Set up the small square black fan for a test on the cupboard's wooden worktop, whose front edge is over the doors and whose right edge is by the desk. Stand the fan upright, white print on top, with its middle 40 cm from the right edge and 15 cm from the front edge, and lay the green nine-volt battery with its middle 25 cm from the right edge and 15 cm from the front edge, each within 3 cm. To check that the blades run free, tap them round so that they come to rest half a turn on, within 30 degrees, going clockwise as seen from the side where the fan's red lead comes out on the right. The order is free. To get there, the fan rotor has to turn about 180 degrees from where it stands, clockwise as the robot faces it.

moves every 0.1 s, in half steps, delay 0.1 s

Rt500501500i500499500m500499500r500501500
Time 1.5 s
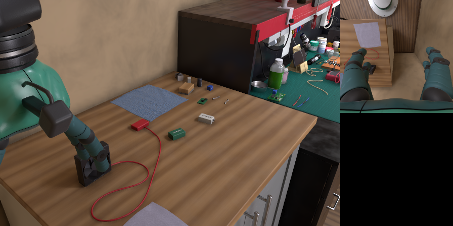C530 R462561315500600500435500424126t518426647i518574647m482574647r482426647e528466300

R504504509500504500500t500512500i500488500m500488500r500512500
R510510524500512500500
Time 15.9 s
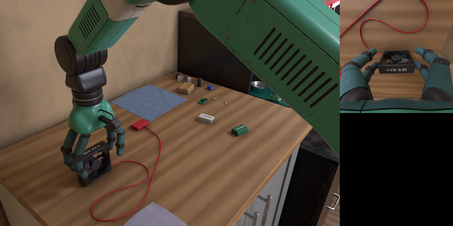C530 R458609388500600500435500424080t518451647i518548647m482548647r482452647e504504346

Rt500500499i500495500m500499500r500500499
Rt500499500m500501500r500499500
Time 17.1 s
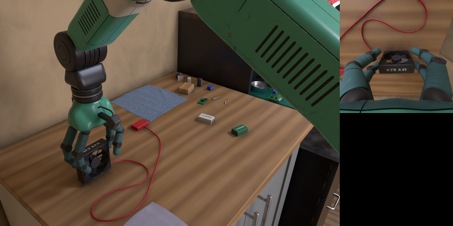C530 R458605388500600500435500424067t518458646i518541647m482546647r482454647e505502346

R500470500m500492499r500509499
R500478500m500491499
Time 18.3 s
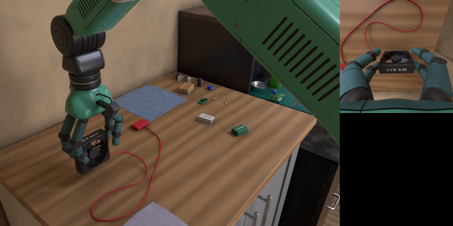C530 R458600388500600500435500424067t518458646i518541647m482546647r482454647e507499344

R552496494m500483499r500517499
R574496491m500482498
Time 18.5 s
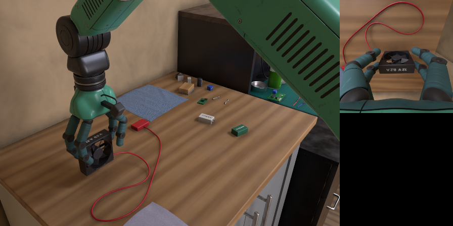C530 R463600387500600500435500424067t518458646i518541647m482546647r482455647e510496344

R589498487r500518498
R600496486m500481498r500519498
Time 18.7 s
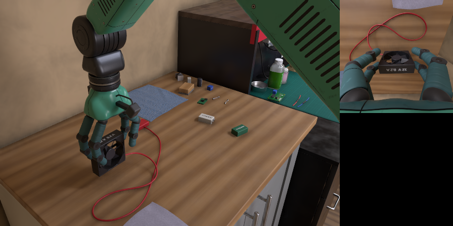C530 R472600386500600500435500424067t518458646i518541647m482545647r482455647e515491343

R604496487
R606496489m500480498r500520498
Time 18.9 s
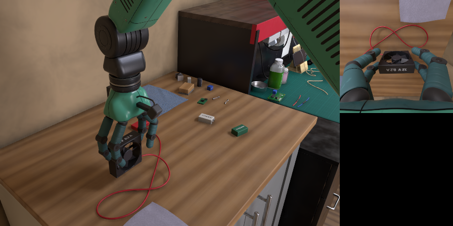C530 R483599385500600500435500424067t518458646i518541647m482545647r482455647e521486343

R607498493
R607498499m500479497r500521497
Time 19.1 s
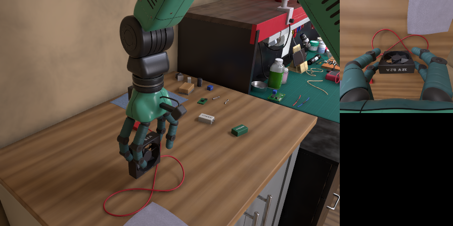C530 R494599384500600500435500424067t518458646i518541647m482545647r482455647e527482342

R605498510m500478497r500522497
R602500521
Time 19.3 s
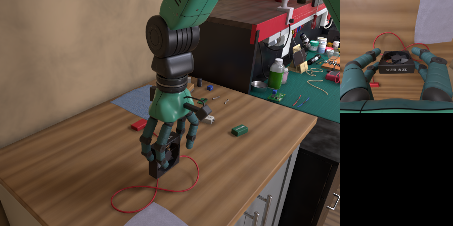C530 R505599385500600500435500424067t518458646i518541647m482545646r482455647e533480343

R596502539m500477497r500523497
R584502558
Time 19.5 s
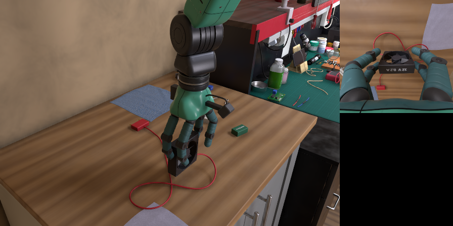C530 R515599388500600500435500424067t518458646i518541647m482545647r482455647e538479345

R571504574m500476497r500524497
R562508580
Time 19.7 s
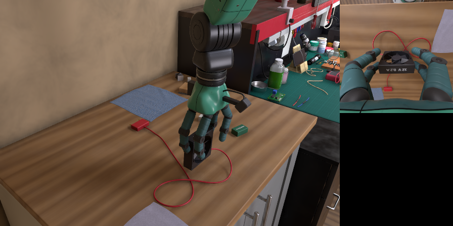C530 R523600396500600500435500424067t518458646i518541647m482545647r482455647e542481349

R549518568m500475496r500525496
R534534549m500474496r500526496
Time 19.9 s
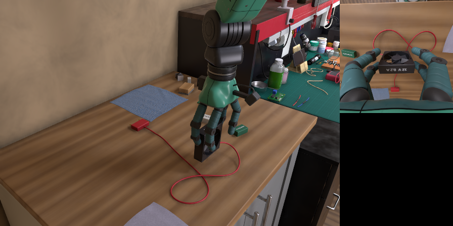C530 R528601403500600500435500424067t518458646i518541647m482545646r482455647e545484354

R519538528
R507532513m500473496r500527496
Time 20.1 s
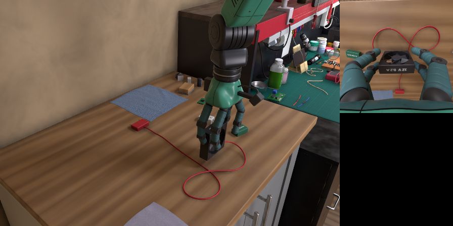C530 R531606407500600500435500424067t518458646i518541647m482545646r482455647e546487358

R500520502
R500512498m500472496r500528496
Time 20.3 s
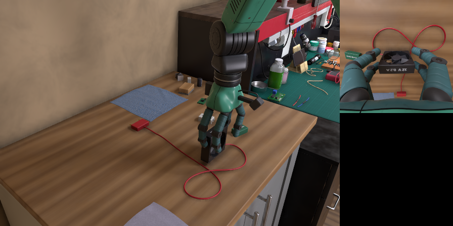C530 R531608407500600500435500424067t518458646i518541647m482545646r482455647e546489359

R500506500r500528495
R500502500m500471495r500529495
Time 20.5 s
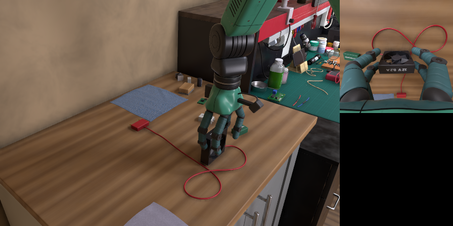C530 R531609407500600500435500424067t518458646i518541647m482545646r482455647e545489360

hold
Rm500470495r500530495
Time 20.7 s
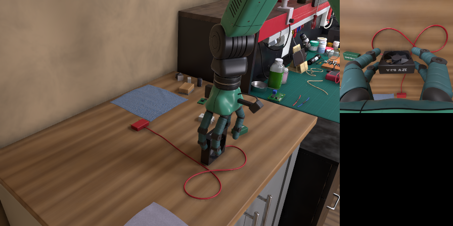C530 R531609407500600500435500424067t518458646i518541647m482545646r482455646e545489360

hold
Rt500493500i500507500m500475497r500524497
Rt500481500i500519499m500488501r500512501
R500498500t500471500i500530499m500504506r500496506
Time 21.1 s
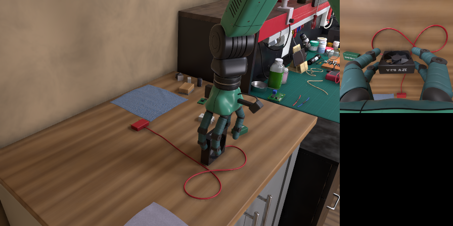C530 R531609407500600500435500424075t518454647i518545647m482545647r482455647e545489360

R500496500t500476500i500525499m500506506r500494506
R500498498m500515503r500485503
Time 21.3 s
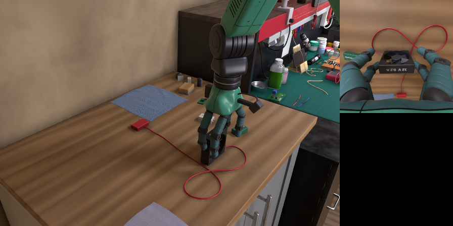C530 R531608407500600500435500424116t518433647i518565647m482548650r482452650e545489360

R503492495497506505500m500520498r500480498
R506484492496512509500m500519495r500481495
